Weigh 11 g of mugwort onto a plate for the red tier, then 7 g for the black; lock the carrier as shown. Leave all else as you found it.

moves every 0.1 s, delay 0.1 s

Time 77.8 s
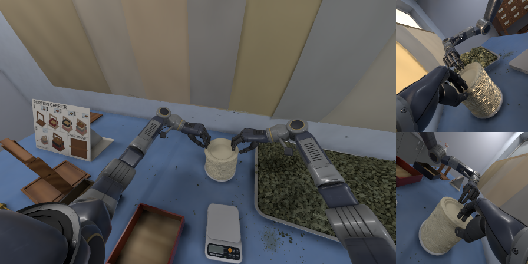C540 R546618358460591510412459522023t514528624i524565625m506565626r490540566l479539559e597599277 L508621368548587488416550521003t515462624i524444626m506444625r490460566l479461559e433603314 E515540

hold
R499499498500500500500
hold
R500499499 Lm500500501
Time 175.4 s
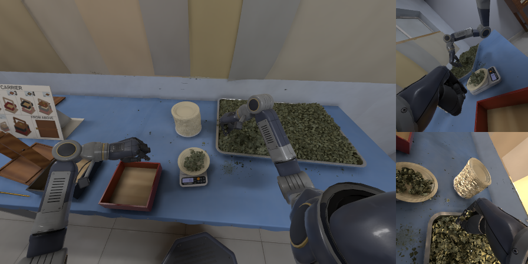C547 R535628365511599500421508561000t513553621i522548625m503545624r487547622l472549609e581615294 L449621326545586525415549482000t521456580i517453624m506457575r490460566l478462560e405622243 E488547

R475504479
R473503481
R472503482
R471502482
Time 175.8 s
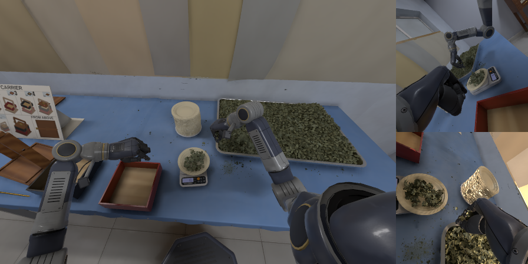C547 R523630356511599500421509561000t513553621i522548625m503545624r487547622l472549609e577619291 L449621326545586525415549482000t521456580i517453624m506457575r490460566l478462560e405622243 E488547

R472502483
R472502483
R471502483e492501503
R471502483
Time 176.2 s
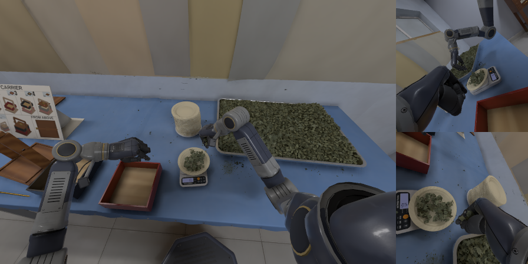C547 R510631349511599500421509561000t513553621i522548625m503545624r487547622l472549609e572622291 L449621326545586525415549482000t521456580i517453624m506457575r490460566l478462560e405622243 E488547

R472502483
R473503483
R476503485
R482505488502500502500
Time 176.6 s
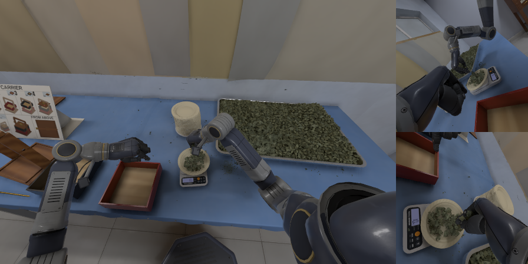C547 R498632342511599500421509561000t513553621i522548625m503545624r487547622l472549609e567622292 L449621326545586525415549482000t521456580i517453624m506457575r490460566l478462560e405622243 E488547

R489507492503500504500
R495508495504499505500
R500509497505499506500
R502510498504500506500
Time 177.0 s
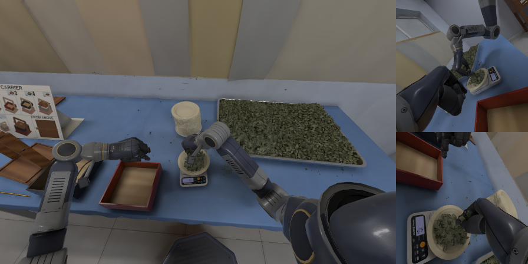C547 R493636339505600505421501561000t513553621i522548625m503545624r487547622l472549609e565626287 L449621326545586525415550482000t521456580i517453624m506457575r490460566l478462560e405622243 E488547

R502509499504500505500
R501506499503499503500
hold
hold
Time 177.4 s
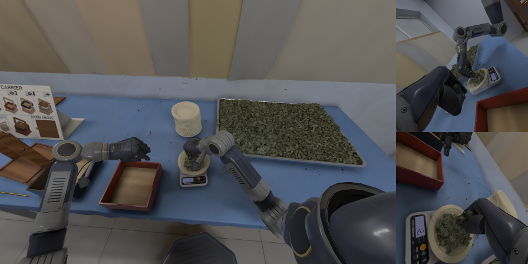C547 R493639339499600509420493560000t513553621i522548625m503545624r487547622l472549609e565630277 L449621326545586525415550482000t521456580i517453624m506457575r490460566l478462560e405622243 E488547

hold
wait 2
R501499500
hold
hold
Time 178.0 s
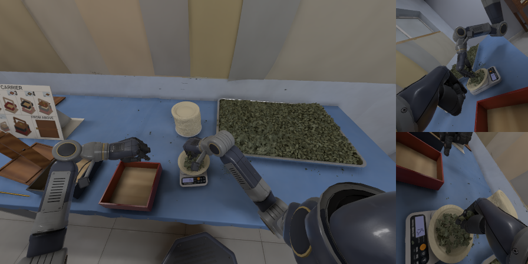C547 R493639339499600509420493560000t513553621i522548625m503545624r487547622l472549609e565630277 L449621326545586525415550482000t521456580i517453624m506457575r490460566l478462560e405622243 E488547

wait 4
Rt505519490i497485493m502494497r500501500l500501501
Rt503505496i498496497m501503499r499508501l498508502
Rt503485502i500512501m500517501r499515501l498517501
Rt502470504i501520501m499526502r499522500l500524500
Ri501521501m500523502r501516500l501517499
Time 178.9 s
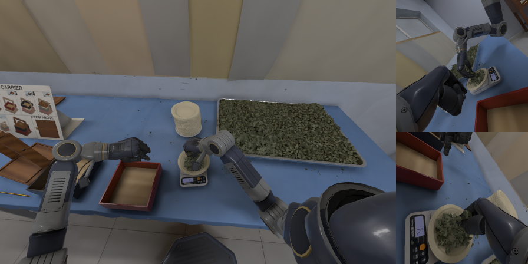C547 R493639339499600509420493560000t514554619i522550625m503549624r487554623l471557610e565630277 L449621326545586525415550482000t521456580i517453624m506457575r490460566l478462560e405622243 E488547

Rt502472505i499516501m500514501r501508499
Rt500489500i499507499m501505499r501505499l501503499
Ri499503500
Rt500498500m501502500
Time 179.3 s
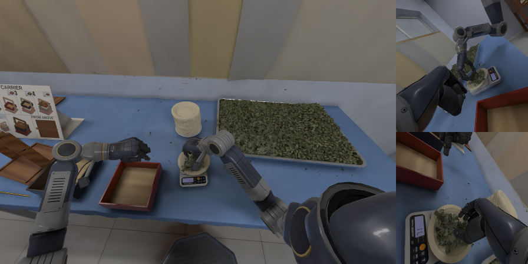C547 R494639339499600509420493560032t515523624i521570625m503571625r487570622l472574609e565630277 L449621326545586525415550482000t521456580i517453624m506457575r490460566l478462560e405622243 E488547

hold
hold
hold
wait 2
R501495499
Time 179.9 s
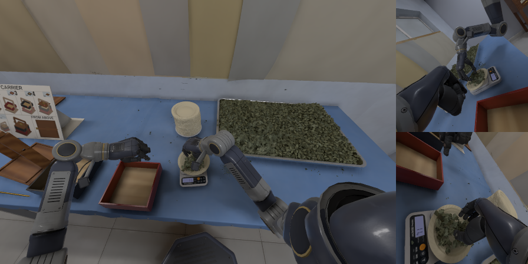C547 R494639339499600509420493560036t515521624i521572626m504572625r487573621l472575609e565630277 L449621326545586525415550482000t521456580i517453624m506457575r490460566l478462560e405622243 E488547

R501490499
R500488499
R500488499
R500488499
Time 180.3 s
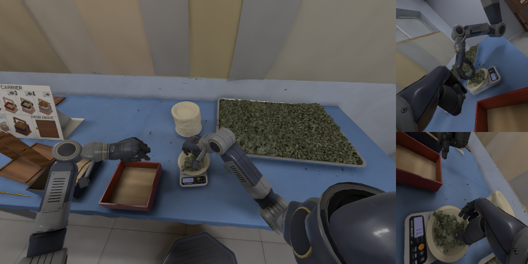C547 R494636339499600509420493560036t515521624i521572626m504572625r487573621l472575609e565629279 L449621326545586525415550482000t521456580i517453624m506457575r490460566l478462560e405622243 E488547

R500489499
R501493499
hold
hold
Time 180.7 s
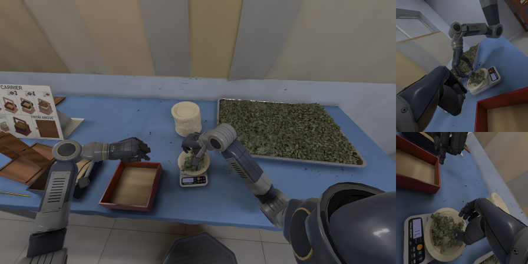C547 R494631339499600509420493560036t515521624i521572626m504572625r487573621l472575609e566627283 L449621326545586525415550482000t521456580i517453624m506457575r490460566l478462560e405622243 E488547

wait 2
Rt500499500i500502500
Rt500492502i500510502m500505501r500494498l500498500
Rt500480502i501522502m501516502r501481487l503485496
Rt500472500i502525500m502527501r502470468l507467480
Rt500476497i502521497m502527499r502474454l506467462
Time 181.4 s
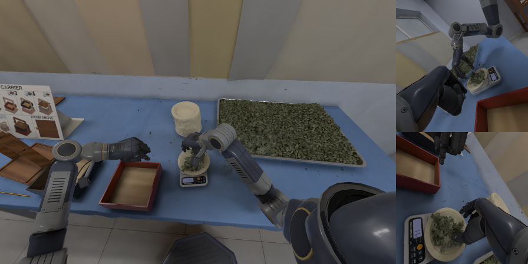C547 R494631339499600509420494560064t515507626i522590628m505583627r488559613l474565607e566627283 L449621326545586525415550482000t521456580i517453624m506457575r490460566l478462560e405622243 E488547

Rt500486497i501512497m501518498r502488461l504483458
Ri501506498l501496475
hold
Rr500500498l500500498
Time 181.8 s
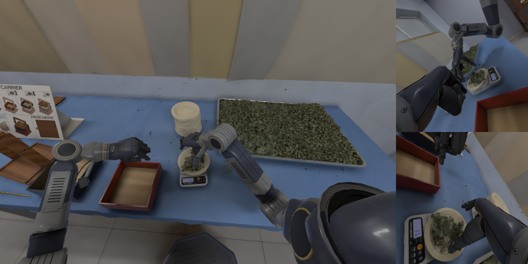C547 R494631339499600509420493560096t515489623i524604625m506606625r490540568l479539563e566627283 L449621326545586525415550482000t521456580i517453624m506457575r490460566l478462560e405622243 E488547

R508498498501498503500t500509501i500492500m500492500l500501496
R521496495503493508500t500516501i500489500m500488500e508509471
R530494492504489512500i500489500m500488500
R533493492504488513500t500512500i500489500m500488500
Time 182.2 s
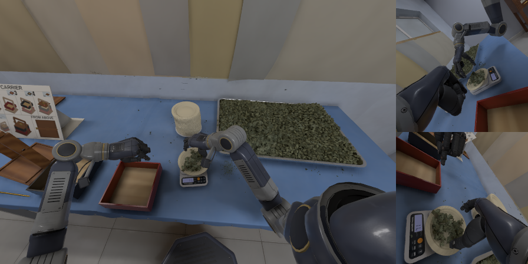C547 R499630338490599512417485554080t515500624i524594625m506597625r490540567l479539560e568630277 L449621326545586525415550482000t521456580i517453624m506457575r490460566l478462560e405622243 E488547

R532493493504488513500t500513500i500488500m500488500
R531494493504488513500t500514500i500489500m500488500
R531496493503488513500t500512500i500488500m500488500
R529498493503488513500t500510500i500488500m500488500
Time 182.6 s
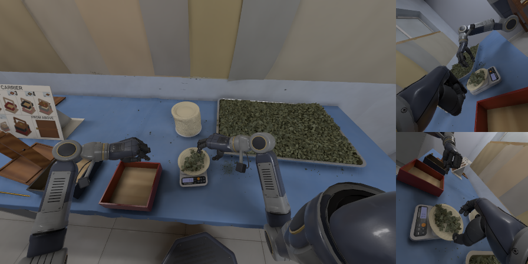C547 R512627335468593515414465537051t515516624i524580625m506582625r490540567l479539559e565634262 L449621326545586525415550482000t521456580i517453624m506457575r490460566l478462560e405622243 E488547

R526500493504490513500t500509500i500489500m500488500
R522503494504493514500t500502499i500498499m500498499r500501499
R518506495504496516500t501513497i499493498m500494498r500500498l500500498
R514510496505498517500t501500500i500499500m500499500r500501500l500499500
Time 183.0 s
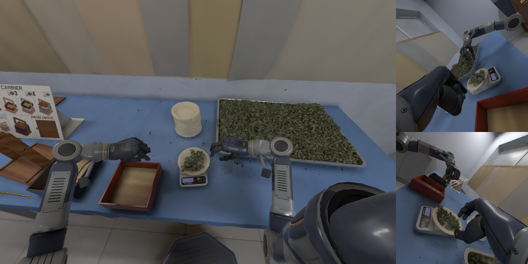C547 R522627333446583515420444523032t515524624i524570625m506571625r490540566l479539559e562635257 L449621326545586525415550482000t521456580i517453624m506457575r490460566l478462560e405622243 E488547

R511513496505499516500t501509498i500494499m500494499r500500499l500500499
R509515497504500516500t499497501i501501501m500499501r500500501l500500501
R506515498504500516500t500505500i500498500m500497500r500500499
R503516498504500514500t501513497i499494499m500493498r500500497l500500498
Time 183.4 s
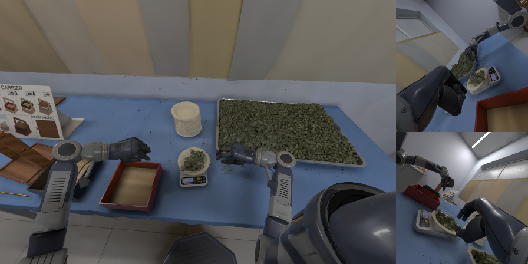C547 R526633332427565520438424517022t515530623i524566625m506567625r490540566l479539559e555636252 L449621326545586525415550482000t521456580i517453624m506457575r490460566l478462560e405622243 E488547

R499517500503500510500t500497501i500501500m500501500r500500501l500500501
R493518501
R489518502r500500502
R488518502i500502501
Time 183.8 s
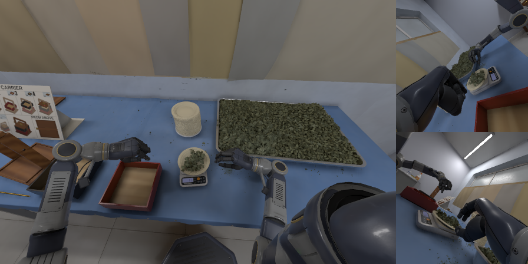C547 R524640332419554523448416514023t515529624i524566625m506567625r490540566l478539560e552636251 L449621326545586525415549482000t521456580i517453624m506457575r490460566l478462560e405622243 E488547

R490514502
R496507500500500500500
hold
hold
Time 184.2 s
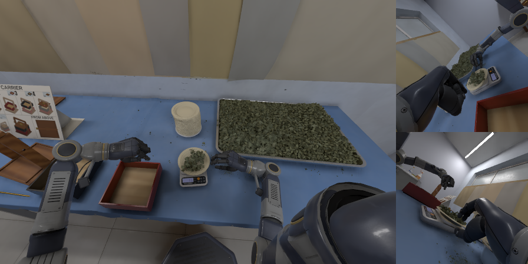C547 R521645333419555522447416514026t515527624i524568626m506568625r490540566l478539560e552636251 L449621326545586525415549482000t521456580i517453624m506457575r490460566l478462560e405622243 E488547

R500499500
hold
R500499499
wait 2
R493500502
R486500504
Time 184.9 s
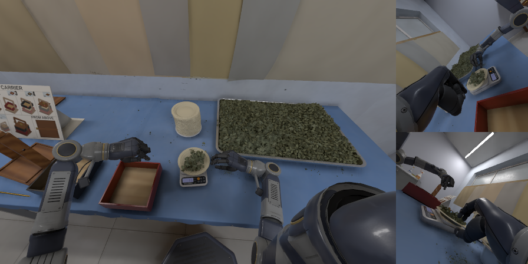C547 R521645333419555522447416515026t515527624i524567626m506568625r490540566l478539560e552636251 L449621326545586525415550482000t521456580i517453624m506457575r490460566l478462560e405622243 E488547

R486499503
R489499502
R490500502
R491500502
